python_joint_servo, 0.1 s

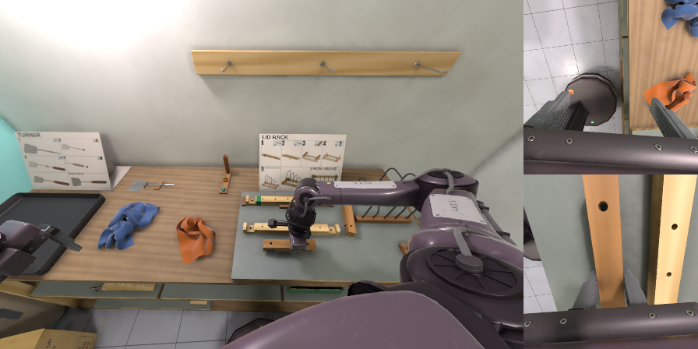R joints 55 65 -84 116 -72 -24 71, 346 -257 58, 0 0 -100, 92 -40 0, 31. L joints 154 62 -146 120 -81 24 -166, 398 326 326, 0 0 -100, 84 -54 0, 110. Torso joints 766. Base. Camera 130 -32 720, 65 -28 -70, -39 -92 0
right.servo_j([0.967, 1.126, -1.473, 2.026, -1.260, -0.424, 1.234])
right.gripper.move(0.031)
left.servo_j([2.692, 1.075, -2.547, 2.095, -1.412, 0.425, -2.904])
left.gripper.move(0.110)
torso.move(0.766)
base.move(0.000, 0.000, 0.000)

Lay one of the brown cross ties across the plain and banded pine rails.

right.servo_j([1.043, 1.128, -1.452, 2.069, -1.352, -0.367, 1.358])
right.gripper.move(0.000)
